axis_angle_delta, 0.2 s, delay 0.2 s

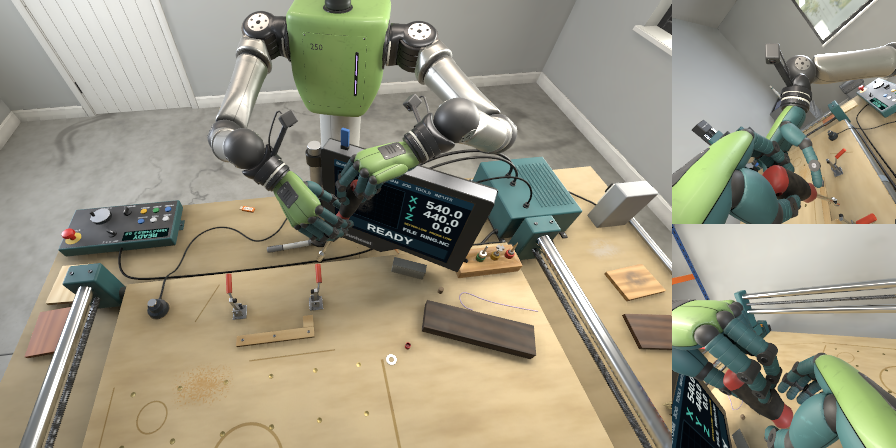R 639 102 358, -29 69 -66, 91 42 4, 41, tips 15 19 125, 21 75 125, 4 74 126, -12 75 122, -27 76 110. L 624 123 398, 22 -34 -91, -42 81 -41, 23, tips 15 -27 124, 24 -64 125, 6 -65 126, -10 -42 56, -22 -42 51. Camera 1066 165 884, -60 -10 -79, -16 99 -1

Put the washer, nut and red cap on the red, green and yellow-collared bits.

right position: 0.7 -2.1 1.5; thumb: 0.0 0.0 0.0; index: 0.0 0.0 0.0; middle: 0.0 0.1 0.0; ring: 0.0 0.0 0.0; little: 0.0 0.0 0.0
left position: 0.0 0.0 0.0; rotation: -0.83 -0.55 -0.09 0.1; gripper: 0.8; thumb: 0.2 -2.1 -0.7; index: -0.2 1.1 -0.3; middle: -0.1 1.1 -0.5; ring: 0.0 0.0 0.0; little: 0.0 0.0 0.0
